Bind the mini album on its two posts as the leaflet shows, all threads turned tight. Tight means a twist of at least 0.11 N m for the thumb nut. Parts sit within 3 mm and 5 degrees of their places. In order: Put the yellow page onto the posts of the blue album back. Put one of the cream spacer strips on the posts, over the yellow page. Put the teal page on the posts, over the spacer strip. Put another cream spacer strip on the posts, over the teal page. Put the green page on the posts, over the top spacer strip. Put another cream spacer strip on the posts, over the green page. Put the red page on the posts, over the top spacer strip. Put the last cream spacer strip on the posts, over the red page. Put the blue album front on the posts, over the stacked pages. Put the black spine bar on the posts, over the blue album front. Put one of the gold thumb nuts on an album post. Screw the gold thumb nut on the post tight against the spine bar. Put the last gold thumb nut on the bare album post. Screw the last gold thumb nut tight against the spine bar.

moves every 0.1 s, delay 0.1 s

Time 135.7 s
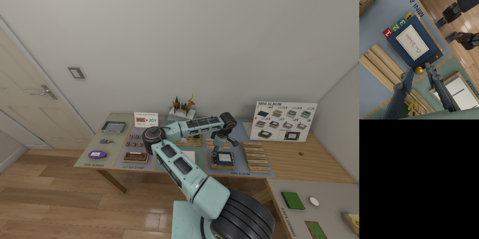C545 R562671351500600500467500406034e480600321

R500500500
hold
hold
hold
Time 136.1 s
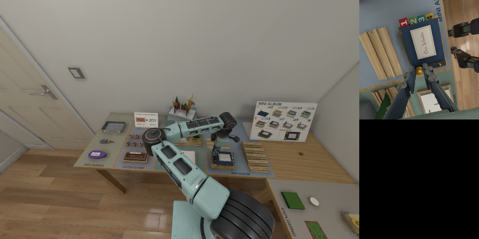C545 R562671351500600500496500400021e480601321

R500500500500504500500
R500500500500524500490e501497501
R500500500500545500500
R500500500500554500500e499491501
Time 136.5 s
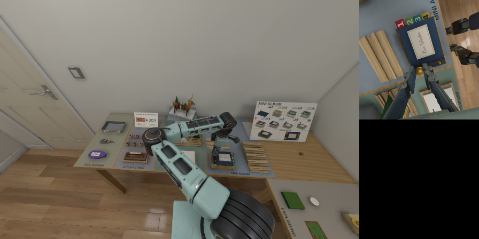C545 R562671351500600500480500402020e480601321

R500500500500556500500
R500500500500558500500e500492501
R500500500500557500500e500493501
R500500500500556500500e500492501
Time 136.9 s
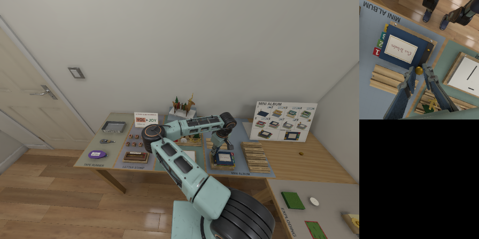C545 R562671351500600500413500450020e480596321

R500500500500557500500e500492501
R500500500500558500500e501494501
R500500500500557500500e501495501
R500500500500557500500
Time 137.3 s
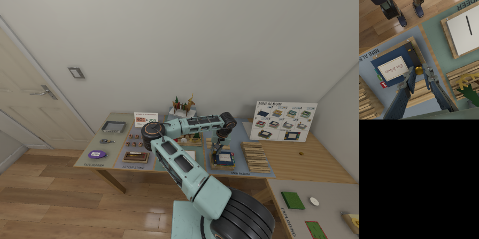C545 R562671351500600500405500532020e480593322

R500500500500557500500e501494501
R500500500500557500500
R500500500500556500500e501494501
R500500500500557500500e501495501
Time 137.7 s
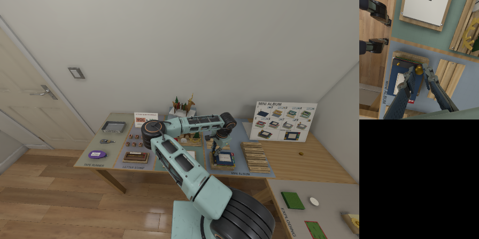C545 R562671351500600500464500593020e480590322

R500500500500558500500e501495501
R500500500500557500500e501497501
R500500500500557500500
R500500500500556500500e501496501
